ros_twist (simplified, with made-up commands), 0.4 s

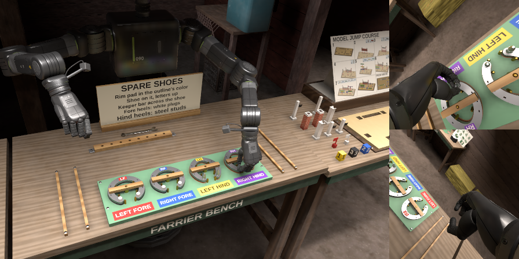R 525 -356 301, 0 1 -100, 94 35 0, 10, tips 17 29 106, 17 65 108, 7 43 74, -10 40 66, -22 39 59. L 584 219 52, -38 1 -93, -92 2 38, 5, tips 14 -36 125, 24 -58 126, 6 -54 124, -10 -40 61, -21 -40 55. Base. Camera 1368 -402 920, -72 37 -59, 40 91 7

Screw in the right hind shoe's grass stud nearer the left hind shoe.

right_twist: {linear: {x: 0.000, y: 0.000, z: 0.000}, angular: {x: 0.00, y: 0.00, z: 0.00}}
right_gripper: {position: 0.010}
right_thumb: {thumb_x: 0.000, thumb_y: 0.000, thumb_z: 0.000}
right_index: {index_x: 0.000, index_y: 0.000, index_z: 0.000}
right_middle: {middle_x: 0.000, middle_y: 0.000, middle_z: 0.000}
right_ring: {ring_x: 0.000, ring_y: 0.000, ring_z: 0.000}
right_little: {little_x: 0.000, little_y: 0.000, little_z: 0.000}
left_twist: {linear: {x: -0.002, y: -0.004, z: 0.000}, angular: {x: 0.00, y: 0.00, z: -2.00}}
left_gripper: {position: 0.000}
left_thumb: {thumb_x: 0.001, thumb_y: -0.007, thumb_z: -0.001}
left_index: {index_x: 0.000, index_y: 0.004, index_z: -0.001}
left_middle: {middle_x: 0.000, middle_y: 0.003, middle_z: -0.001}
left_ring: {ring_x: 0.000, ring_y: -0.001, ring_z: -0.006}
left_little: {little_x: -0.001, little_y: -0.002, little_z: -0.006}
cmd_vel: {linear: {x: 0.000, y: 0.000}, angular: {z: 0.000}}
